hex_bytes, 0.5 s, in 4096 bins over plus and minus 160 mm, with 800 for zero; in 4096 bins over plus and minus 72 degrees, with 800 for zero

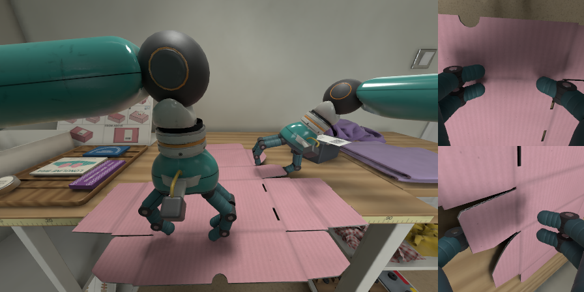R 137 211 368, -55 82 17, -83 -56 -1, 57, tips 0 -38 136, 12 36 137, -12 37 137. L -45 220 174, 0 100 0, -100 0 -1, 56, tips 0 37 135, 12 -36 137, -12 -37 136. Base. Head 0 22. Camera 242, 0 37 93, 100 0 0

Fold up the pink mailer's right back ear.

8008008008008008008D280080080080080080080080080037F8FA8018008008008DD8008008008008008008008137FF800800800800800
